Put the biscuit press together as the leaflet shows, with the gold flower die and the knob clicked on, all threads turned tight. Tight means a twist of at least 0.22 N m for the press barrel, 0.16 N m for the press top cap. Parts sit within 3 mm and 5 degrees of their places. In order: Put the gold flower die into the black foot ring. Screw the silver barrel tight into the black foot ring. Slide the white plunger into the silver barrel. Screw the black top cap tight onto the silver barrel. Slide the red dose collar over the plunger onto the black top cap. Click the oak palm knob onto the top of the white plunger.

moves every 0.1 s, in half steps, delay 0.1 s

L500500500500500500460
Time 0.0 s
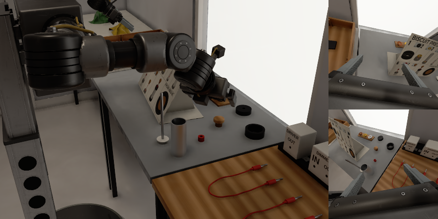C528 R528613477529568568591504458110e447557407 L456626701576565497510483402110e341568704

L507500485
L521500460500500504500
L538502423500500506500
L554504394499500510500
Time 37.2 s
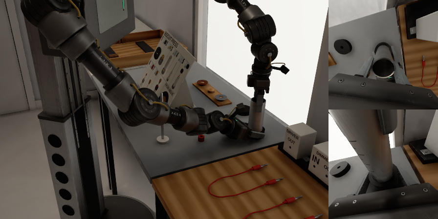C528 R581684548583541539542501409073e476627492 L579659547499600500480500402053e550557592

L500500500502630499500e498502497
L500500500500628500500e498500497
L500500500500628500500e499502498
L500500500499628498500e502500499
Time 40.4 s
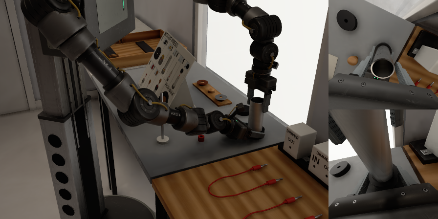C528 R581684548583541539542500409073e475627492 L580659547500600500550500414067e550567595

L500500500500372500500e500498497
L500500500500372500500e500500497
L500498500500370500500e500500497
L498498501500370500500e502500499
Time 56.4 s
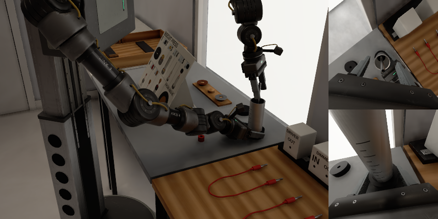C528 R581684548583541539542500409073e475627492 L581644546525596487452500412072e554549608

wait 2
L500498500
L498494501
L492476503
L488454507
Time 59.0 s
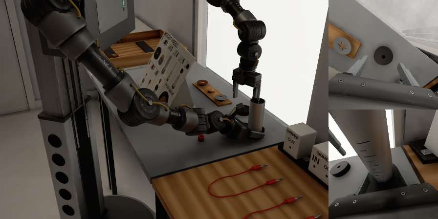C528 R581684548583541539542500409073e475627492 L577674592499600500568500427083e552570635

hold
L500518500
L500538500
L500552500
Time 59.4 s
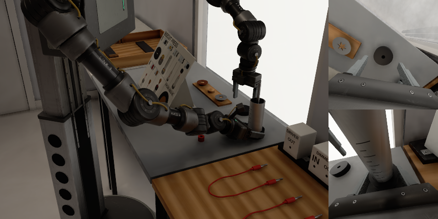C528 R581684548583541539542500409073e475627492 L578675592500600500568500427083e552571635

L502546499
L500540500
L500530500
L498518501
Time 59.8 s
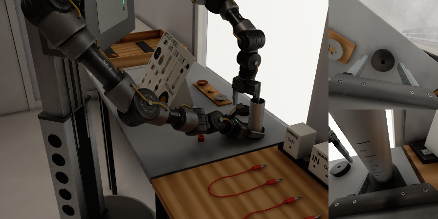C528 R581684548583541539543500410073e475627492 L578684591500600500568500427083e551577632

hold
hold
hold
L500498500500500500460
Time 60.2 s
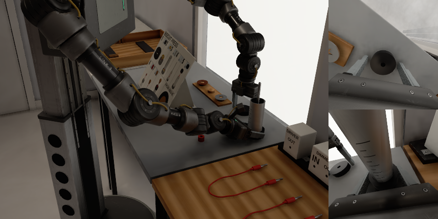C528 R581684548583541539542500409073e475627492 L578686592500600500568500427083e551579631

L500500500500500500460
L500500500500500500460
L497500500500500500460
L497500500500500500490
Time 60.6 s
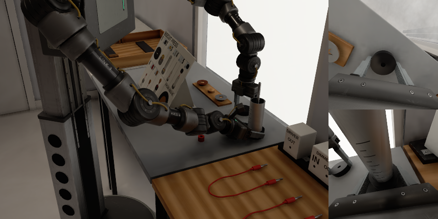C528 R581684548583541539542500409073e475627492 L578686592500600500568500427065e551579631

L498500501500500500490
L500486500500498500490
L500460500499494498500
L500426490498482497500
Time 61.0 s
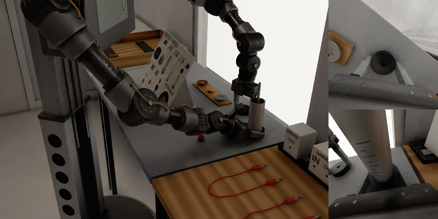C528 R581684548583541539543500409073e475627492 L577685592500600500568500427064e551578631

L494396479497464492500
L489380463496450491500e510436523
L486376453496444491500e510434507
L485378444494440492500
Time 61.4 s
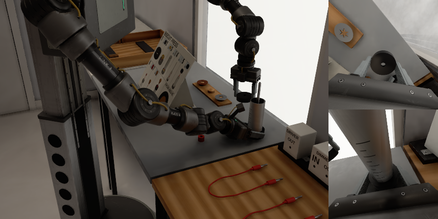C528 R581684548583541539542500409073e475627492 L576666587505600498584494445064e552569637

L481382436492438496500e510434480
L484386429493436500500e512420456
Re500502500 L485388421492430503500e510406437
L490398412494424505500e504402416
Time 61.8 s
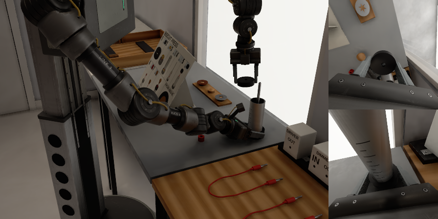C528 R581684548583541539542500409073e475627492 L573644575509600496598491483064e554556634

L499410400492418506500e497410404
L512432397494414509500e491430389
L527460404500416513500e485464375
L532484420503426513500e484496384
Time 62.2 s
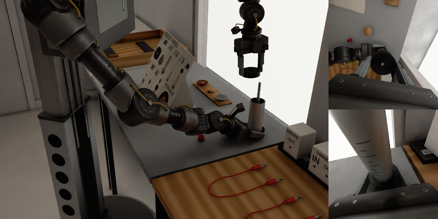C528 R581684548583541539542500409073e475627492 L573630559507600496596494529064e554540617

L530504444504442512500e485514408
L520512470502462506500e489512443
hold
hold
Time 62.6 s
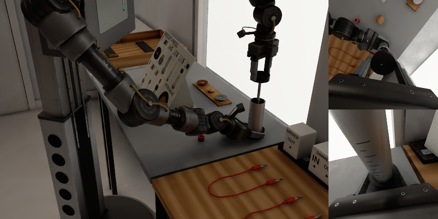C528 R581684548583540539543500410073e475627492 L579629547500600500576500565064e551540599

L500498503500500500500
hold
hold
L500514500
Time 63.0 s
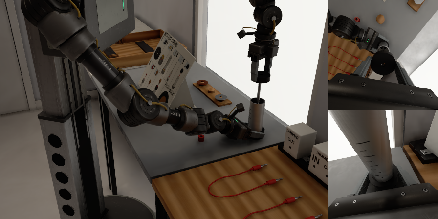C528 R581684548583541539542500409073e475627492 L579629547500600500575500566064e551540598

L500526500
L498534501
L500530500
L499526498
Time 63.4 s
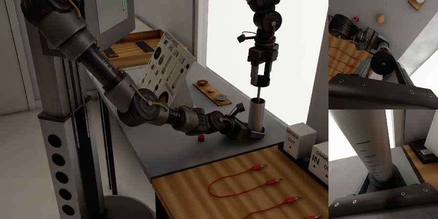C528 R581684548583541539542500409073e475627492 L579634547500600500575500566064e551543597

L499522498
L500514500
L498506501
hold
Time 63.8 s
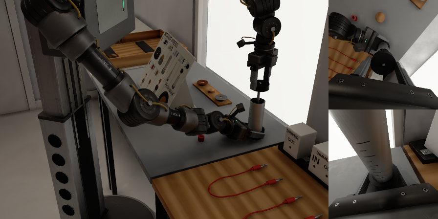C528 R581684548583541539542500409073e475627492 L579637547500600500575500566064e551546597

hold
hold
L498520501498500497500
L498542501496500491500
L497558502491500484500
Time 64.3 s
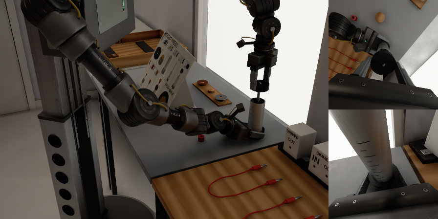C528 R581684548583541539542500409073e475627492 L579638547500600500575500566064e551546597

L497552502487500480500
L495540504487500483500
L496524501492500489500
L503510498
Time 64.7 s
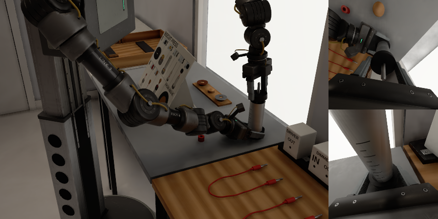C528 R581684548583541539543500409073e475627492 L579648548511599493575496566064e553553605

L508504491
L510502493502500503500
L504504495505500506500
L502506499507500510500
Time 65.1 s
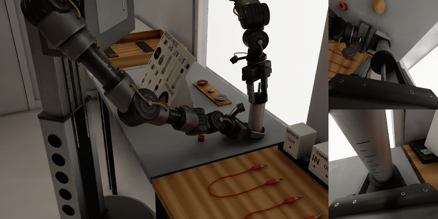C528 R581684548582541539542501409073e475627492 L579650547512599492575496566064e553554604

L502508499508500514500
L502508499509500516500
L500506500508500514500
L498504501
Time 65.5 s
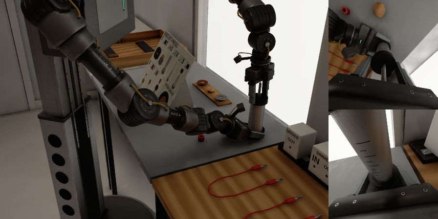C528 R581684548583541539542501409073e475627492 L580651547503600498575499566064e551556598

L497502502502500503500
hold
hold
hold
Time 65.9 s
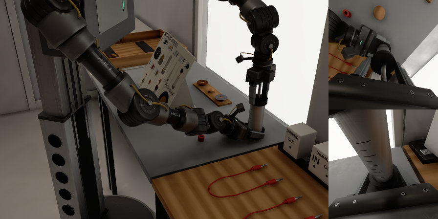C528 R581684548583541539542500409073e475627492 L579651547500600500575500566064e551556595

L498500501501544502500e500486490
L498502501501590502500
L498502501500622500500
L498502501500624500500
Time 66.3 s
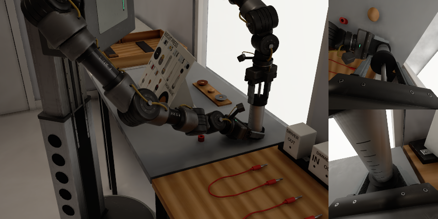C528 R581684548583541539542500409073e475627492 L579651547500600500589500545064e550554594

L498502501500624500500e499488496
L500502500500626500500e502500499
L500502500500624500500e501506502
L500500500501624502500
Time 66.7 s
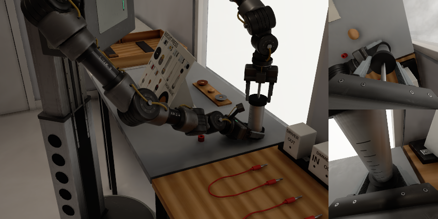C528 R581684548583540539542500409073e475627492 L579652547500600500594500466064e550551593

L501502502500624500500e499498498
L500502500500624500500e500504500
L498502501500626500500e501504502
L500502500500626500500e503502498
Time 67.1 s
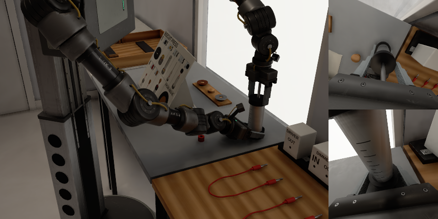C528 R581684548583540539542500409073e475627492 L579652547500600500540500409064e550551593

L500502500500626500500e498500497
L500502500502626499500e498504497
L500502500502624499500e502508499
L501502502500624500500
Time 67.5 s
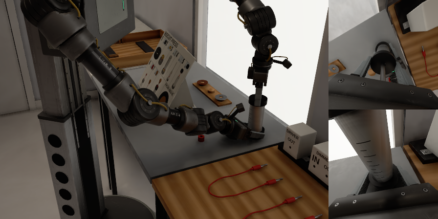C528 R581684548583540539542500409073e475627492 L579652547500600500461500408064e550551593

L501500502500624500500e502500499
L500500500500626500500e500500497
L500502500500626497500e500502500
L500500500499626498500e500498500
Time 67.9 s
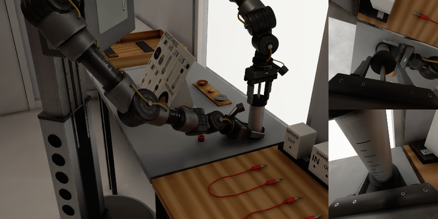C528 R581684548583541539542500409073e475627492 L579652547499600500407499464064e550551593

Re501496502 L500500500499626498500e500502500
L500500500500616500500e499504498
L498502501500580500500
hold
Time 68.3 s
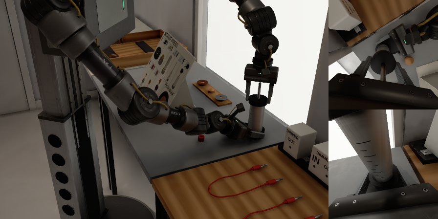C528 R581684548583541539542500409073e475627492 L579652547499600500409500542064e550552593

L500500500499510498500
hold
hold
hold
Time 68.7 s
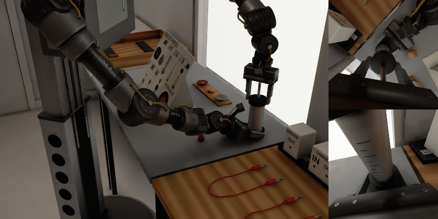C528 R581684548583540539542500409073e475627492 L579652547500600500418500557064e550551593

L500500500500498500515
hold
L500500500
hold
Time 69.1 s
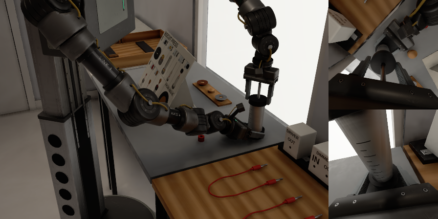C528 R581684548583541539542500409073e475627492 L579652547499600500417500556075e550551593

hold
hold
L499500498500476500500
L500500500500432500500
L500500500500392500500
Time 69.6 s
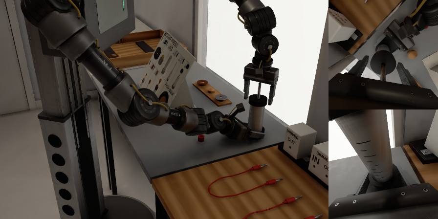C528 R581684548583541539542500409073e475627492 L579652547500600500417500556079e550552593

L498500501502374499500
L498500501502372499500
L497500500500372500500
L500500500500372500500
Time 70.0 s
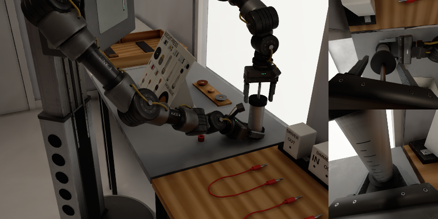C528 R581684548583541539542500409073e475627492 L579652547500600500402500482079e551557595

L498500501500372500500e501520504
L498500501500372500500e502502499
L498498501500372500500
L500498500500372500500e500498497
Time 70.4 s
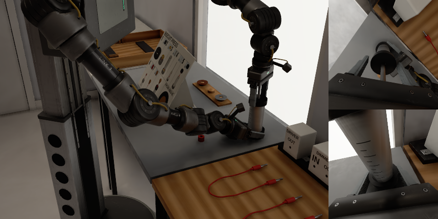C528 R581684548583541539542500409073e475627492 L579652547500600500447500415079e551560596

L500500500500370500500e500502497
L500500500500370500500e500494497
L497500500500372500500
L498498501500370500500e502500499
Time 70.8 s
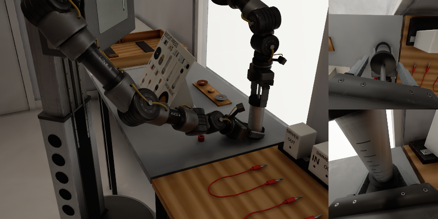C528 R581684548583541539542500409073e475627492 L580652547500600500527500404079e551560596

L498500501500370500500e502498496
L500498500500370500500e500490497
L499500498500372500500
L500500500500370500500e500500497
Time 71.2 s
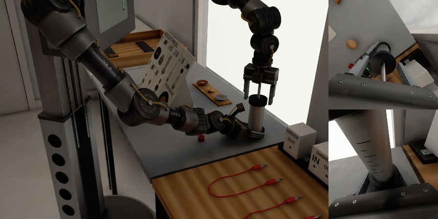C528 R581684548583541539542500409073e475627492 L579652547500600500589500455079e551560596

L498500501501372502500e498498497
L500498500500372500500e500496497
L498500501500370500500e500500503
L498500501500394500500
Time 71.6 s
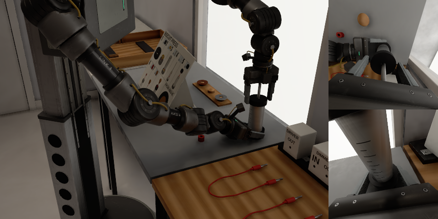C528 R581684548583541539542500409073e475627492 L579652547500600500593500536079e550560595

L498498501500440500500
hold
hold
hold
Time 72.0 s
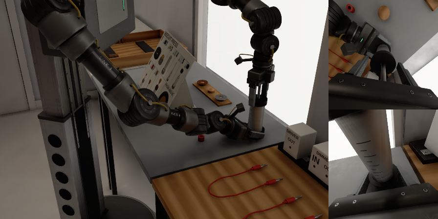C528 R581684548583541539542500409073e475627492 L579652547500600500566500575079e551561596

L500500500500502500460
L500500500500500500460
L500500500500500500460
L499500498500500500460
L500500500500500500490
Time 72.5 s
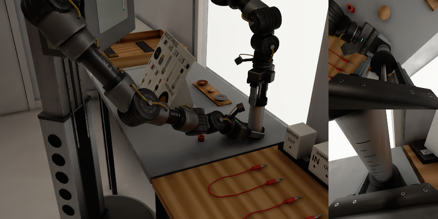C528 R581684548583541539542500409073e475627492 L579652547500600500566500575065e551561596

L500500500500500500490
L500500500500508500490
L500500500500546500500
L500500500500590500500
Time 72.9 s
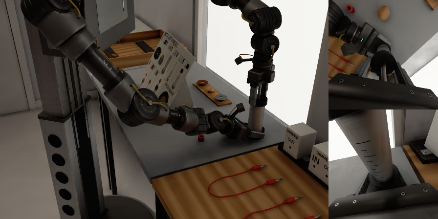C528 R581684548583541539542500409073e475627492 L579652547500600500569500573065e550561595

L500500500500618500500e498472494
L500500500500624500500
L500500500500626500500
L499500498500628500500
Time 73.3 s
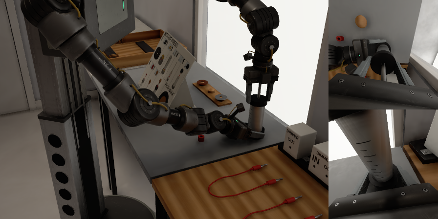C528 R581684548583541539542500409073e475627492 L579652547500600500600500508065e550557594

L498500501500626500500
L498500501500626500500
L498500501500626500500e500490497
L500500500500626500500e500498497
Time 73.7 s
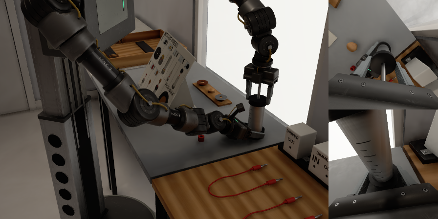C528 R581684548583541539542500409073e475627492 L579652547500600500574500432065e550552593

L500500500500626500500e500504500
L500500500500626500500e502500499
L498500501500626500500e498502501
L498500501500628500500e500500500
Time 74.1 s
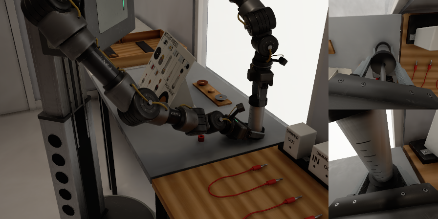C528 R581684548583541539542500409073e475627492 L579652547500600500501500400065e550552593

L500500500500628500500e502502499
L500500500502626499500e500504497
L500500500502626499500
L498500501500626500500e498494497
